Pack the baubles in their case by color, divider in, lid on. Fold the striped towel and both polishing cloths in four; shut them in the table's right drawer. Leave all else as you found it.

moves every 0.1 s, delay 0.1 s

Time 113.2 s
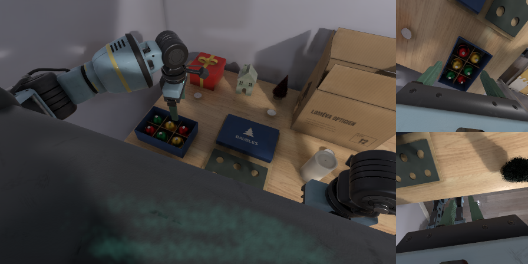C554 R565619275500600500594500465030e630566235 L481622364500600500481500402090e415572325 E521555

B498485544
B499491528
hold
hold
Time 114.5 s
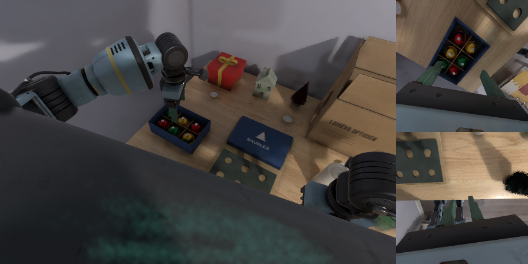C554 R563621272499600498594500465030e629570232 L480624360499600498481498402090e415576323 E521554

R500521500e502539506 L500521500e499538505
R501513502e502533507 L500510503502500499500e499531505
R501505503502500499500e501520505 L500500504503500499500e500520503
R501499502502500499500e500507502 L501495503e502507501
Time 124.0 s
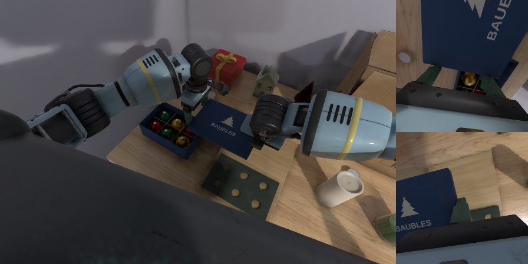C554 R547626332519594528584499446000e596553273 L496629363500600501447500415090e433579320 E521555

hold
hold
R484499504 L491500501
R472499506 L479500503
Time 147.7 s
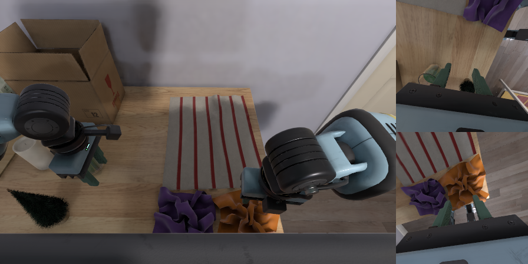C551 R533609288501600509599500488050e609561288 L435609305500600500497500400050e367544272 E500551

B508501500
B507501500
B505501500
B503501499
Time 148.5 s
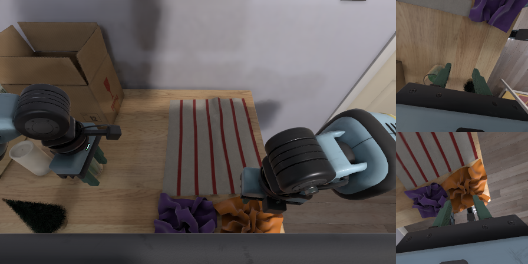C551 R533609288501600509599500488050e609561288 L435609305500600500497500400050e367544272 E500551

hold
hold
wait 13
R504500506500507500500 L507500503
R507501511499513501497 L514501505500500500497
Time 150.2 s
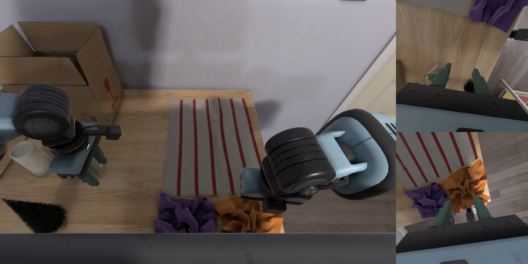C551 R533609288501600509599500487050e610561287 L435609306500600500497500400050e368544273 E500552

R509502513499515501500 L518501506500499500500
R508502513500516501500 L517502507
R507501512500516501500 L516503506
R507502512499516500500 L515503505
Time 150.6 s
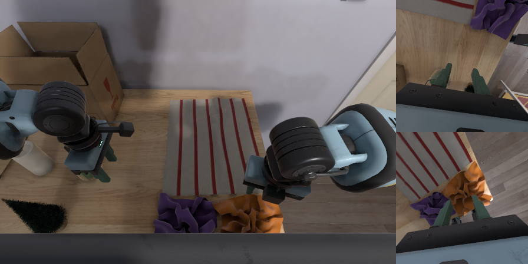C551 R537610294501600508593501464047e613561285 L443610308500600500498500400047e373546280 E500552

R508503512499515500500 L515503505500499500500
R508504511499515501500 L515504505
R507504511500516501500 L515505505
R506504510500516501497 L514506505500500500497
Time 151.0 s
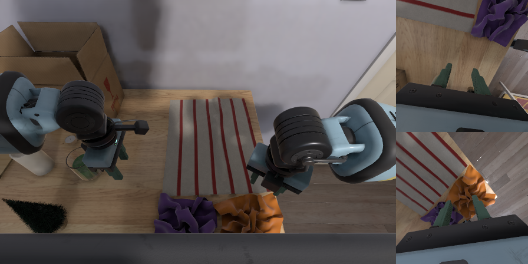C551 R540611299502600506582501443047e615562283 L449611311500600500499500400047e379547285 E500552

R506505510499515501500 L513506504500499500500
R506506510499515501500 L513506504
R506506510500516500500 L514507504
R506506509500516500500 L513508503e512501509
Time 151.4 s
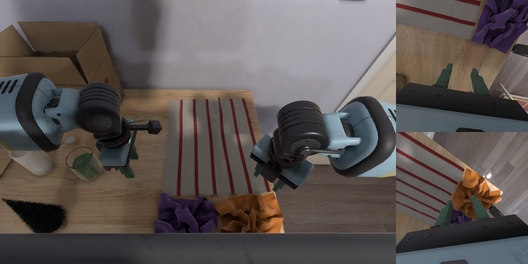C551 R543613303502600504566502425044e616563281 L455614312500600500499500400044e384549289 E500552

R505506509499515501500 L513508503
R505507509499515501497 L512507503501499500500
R505508508500515501497 L512509502500499500500
R505508508500516501500 L512509502500499500497
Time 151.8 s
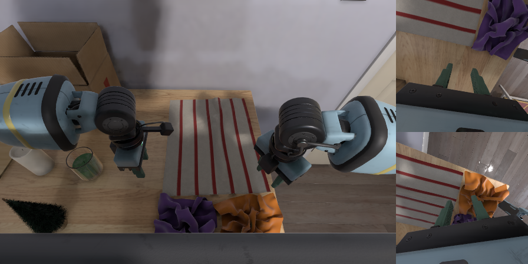C551 R545616307502600502547501412041e617565280 L461618314500600500500500400044e389551293 E500552

R504508508499516500500 L511509502500499500496
R504508508499515500500 L511509502
R504509508500515501500 L511510502
R504510507500516501500 L511511501
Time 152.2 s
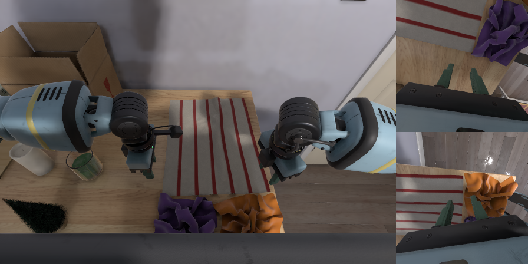C551 R547620311501600501525501403041e617567279 L466622315500600500501500400040e394553295 E500552

R504510507499515501500 L510511500
R503510507499514501500 L510511500
R503513506500509500500 L510513500
R503517506 L509516500500499500500
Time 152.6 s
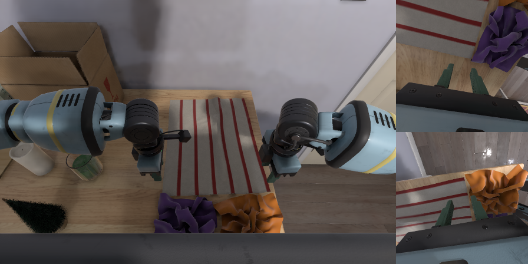C551 R549624314500600500503500400041e617569278 L470627315500600500501500400040e398557297 E500552

R503521505 L509520500
R503522504e499505499 L508520500
R502514503 L504513500
hold
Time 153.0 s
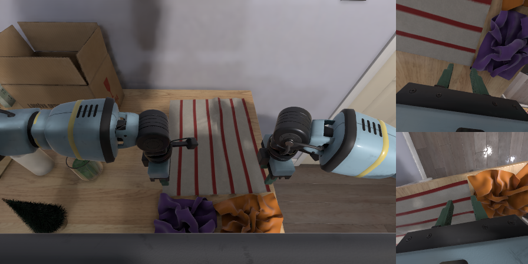C551 R550633316500600500502500400041e616571277 L474635315500600500502500400040e402561297 E500551

R500500500
hold
hold
hold
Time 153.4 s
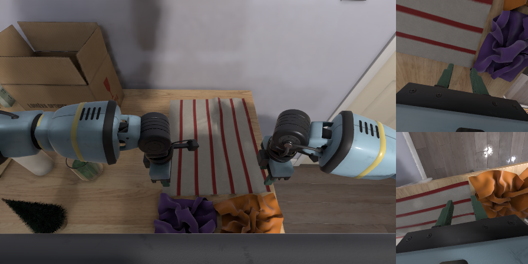C551 R550633316500600500502500400041e616571277 L474635315500600500502500400040e402561297 E500552

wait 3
R500504500e499506499 L500504499e498509498
R499514498499500500500e499521499 L500514498499500500500e496533495
R499523497498500500500e500534499 L500523497e495554493
R500523498e501538500 L499524499499500500500e496560493
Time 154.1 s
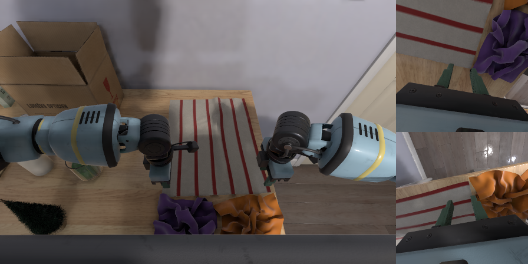C551 R550635313500600499502499400041e616577275 L474637312500600499502499400040e401572293 E500551

R500516502e502533500 L500516502501500500500e497552494
R500510503501500500500e501527500 L500510502e500543494
R500501503502500500500e500515500 L500501503502500500500e502528493
R498507498498500500500e500500500 L498502501500500500500
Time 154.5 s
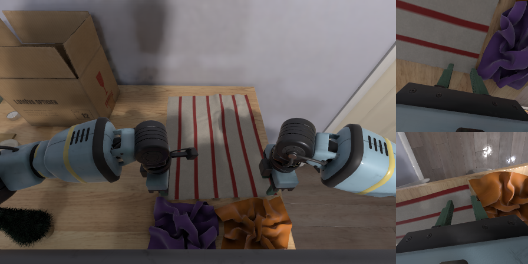C551 R550630310500600501502501400041e615577270 L473634307500600499502499400040e399576287 E500552

hold
hold
hold
hold
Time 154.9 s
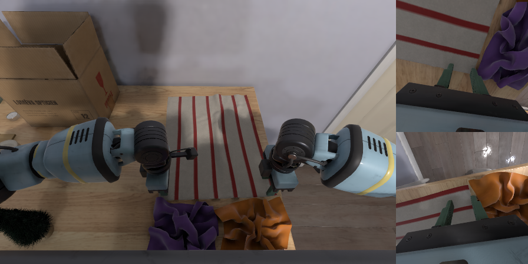C551 R550633308500600498502498400041e616577270 L473634308499600500502500400040e399576287 E500552

L499501500500500500500
Le499494503
hold
R500499501 L500499501e499490504
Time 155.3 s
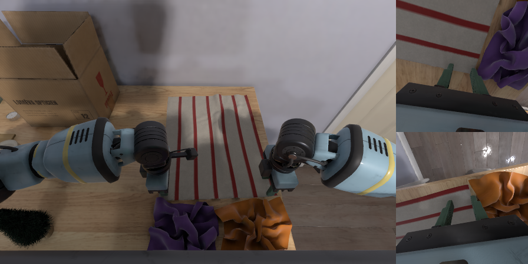C551 R550633308500600498502498400041e616577269 L473634307499600500502500400040e400574287 E500552

hold
hold
hold
hold
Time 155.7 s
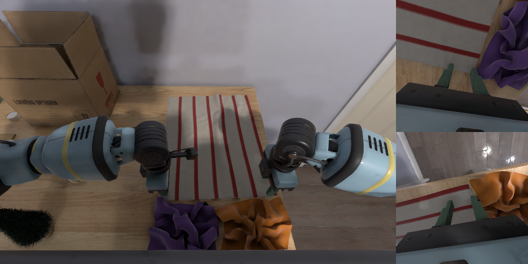C551 R550633308500600498502498400041e616577270 L473634307499600500502500400040e400573288 E500552

hold
Le500488506
Le500478510
Le501476510
Le502476510
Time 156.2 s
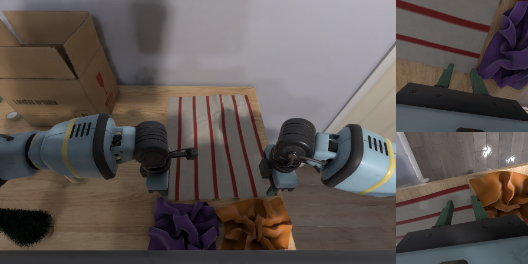C551 R550633308500600498502498400041e616577270 L473634307499600500502500400040e400566291 E500552

Le503476510
Le503481507
hold
hold
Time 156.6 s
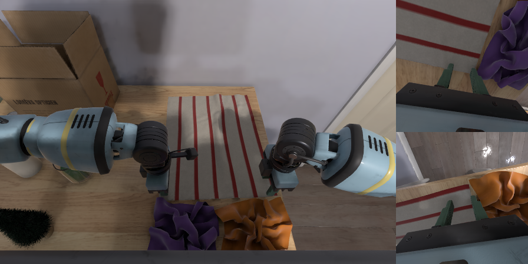C551 R550633308500600498502498400041e616577270 L473634308500600500503500400040e401558294 E500552

hold
hold
R503504502501500500497 L500505499500500500497
R506507504502499500495 L500509498
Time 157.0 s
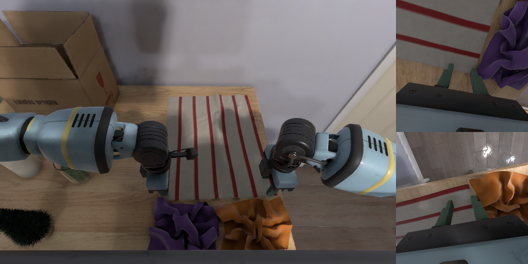C551 R550633308500600498502498400041e616577269 L473634307500600500502500400040e401559294 E500552

R506508503 L500510498500499500500
R504507503501499499500 L500508499
R502506502 L500507500
R500505500 L500506500
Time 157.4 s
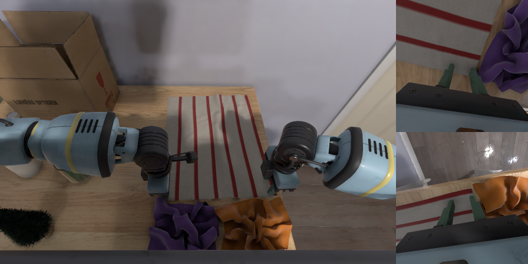C551 R552636309501600500504500400036e617578268 L473638307500600500503500400037e401561294 E500552

R500505499 L500506500
R500505500 L500505500
R500504500 L500504500
R500503500 L500504500500500499497
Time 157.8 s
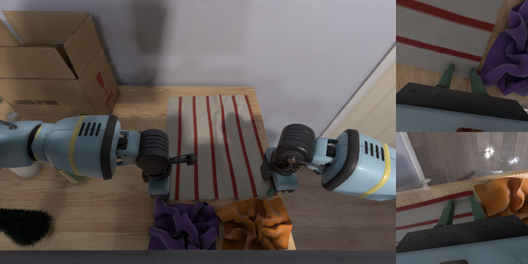C551 R552638310501600500504500400036e616578268 L473640307500600500503500400037e402562294 E500552

R500502500 L500504500500500499509
hold
hold
hold
